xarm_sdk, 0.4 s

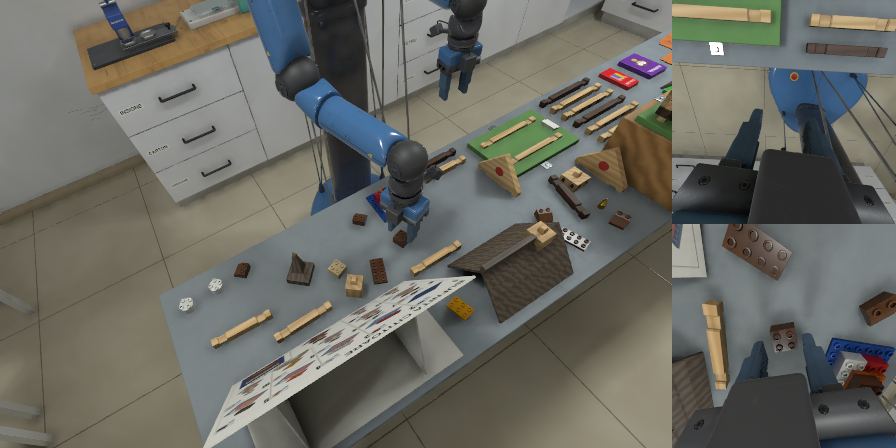R 442 -89 46, 0 0 -100, -90 -43 0, 43. L 165 213 151, 0 0 -100, 0 -100 0, 50. Base. Camera 864 -355 750, -58 15 -80, 39 92 -11
right.set_servo_cartesian([441.9, -89.3, 46.0, 180.0, 0.0, -64.8])
right.set_gripper_position(393)
left.set_servo_cartesian([165.3, 213.0, 150.8, 179.9, 0.1, 0.1])
left.set_gripper_position(448)
base.move(0.0, 0.0, 0.0)

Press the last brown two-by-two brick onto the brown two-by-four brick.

right.set_servo_cartesian([441.9, -89.5, 35.8, 180.0, 0.0, -64.8])
left.set_servo_cartesian([165.4, 213.0, 150.8, 179.9, 0.1, 0.1])
base.move(0.0, 0.1, 0.0)
